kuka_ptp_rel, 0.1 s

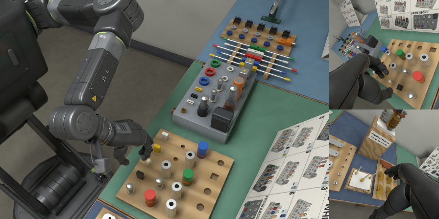R joints 115 75 -91 117 -104 84 -127, 444 -354 247, 0 0 -100, 98 -19 0, 96, tips 15 -12 123, 21 106 124, 4 106 125, -13 107 122, -28 104 102. L joints 111 3 -108 83 85 -103 135, 496 24 151, 0 1 -100, -49 -87 -1, 30, tips 15 -25 124, 24 -69 125, 6 -70 125, -10 -40 66, -21 -39 59. Torso joints 306. Base. Camera 773 -259 807, -35 54 -77, 84 54 -1

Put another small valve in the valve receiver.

R: PTP_REL {A1 -0.08, A2 -0.05, A3 -0.06, A4 0.01, A5 -0.08, A6 -0.06, A7 0.08}
L: PTP_REL {A1 -2.51, A2 -1.04, A3 0.98, A4 -1.03, A5 -2.09, A6 -0.65, A7 0.54}
L: GRIP(29.5)
